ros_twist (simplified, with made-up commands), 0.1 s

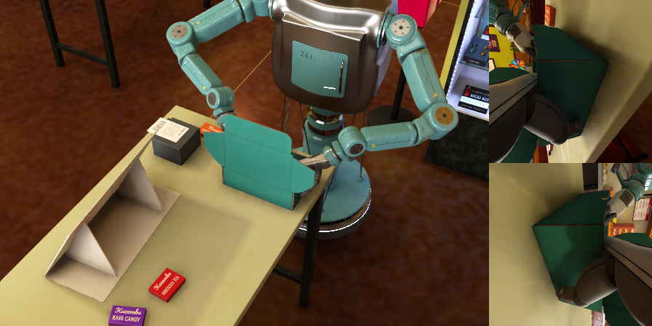R 582 -102 27, 65 -1 -76, 2 100 0, 18, tips 15 30 124, 21 63 125, 4 63 125. L 587 128 26, 65 0 -76, 0 100 0, 8, tips 13 -38 121, 20 -59 124, 3 -62 125. Base. Camera 1757 539 1385, -63 -32 -71, -45 89 -1

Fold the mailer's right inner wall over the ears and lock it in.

right_twist: {linear: {x: 0.000, y: 0.000, z: 0.000}, angular: {x: 0.00, y: 0.00, z: 0.00}}
right_gripper: {position: 0.018}
right_thumb: {thumb_x: 0.000, thumb_y: 0.000, thumb_z: 0.000}
right_index: {index_x: 0.000, index_y: 0.000, index_z: 0.000}
right_middle: {middle_x: 0.000, middle_y: 0.000, middle_z: 0.000}
left_twist: {linear: {x: 0.000, y: 0.000, z: 0.000}, angular: {x: 0.00, y: 0.00, z: 0.00}}
left_gripper: {position: 0.000}
left_thumb: {thumb_x: 0.000, thumb_y: 0.000, thumb_z: 0.000}
left_index: {index_x: 0.000, index_y: 0.000, index_z: 0.000}
left_middle: {middle_x: 0.000, middle_y: 0.000, middle_z: 0.000}
cmd_vel: {linear: {x: 0.001, y: 0.021}, angular: {z: -0.05}}
